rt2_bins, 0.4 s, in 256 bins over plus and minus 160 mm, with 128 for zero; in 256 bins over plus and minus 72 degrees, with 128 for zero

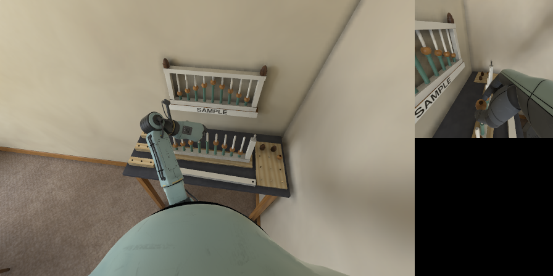R 643 -52 1044, 53 -23 -82, -39 -92 0, 13, tips 20 33 149, 21 78 150, 8 52 81, -13 50 73. Base. Head -9 53. Camera 104 -12 1687, 60 -10 -79, -16 -99 0

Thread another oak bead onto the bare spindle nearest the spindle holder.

0 128 128 101 128 128 128 255 128 128 128 128 128 128 128 128 128 128 128 128 128 128 128 128 128
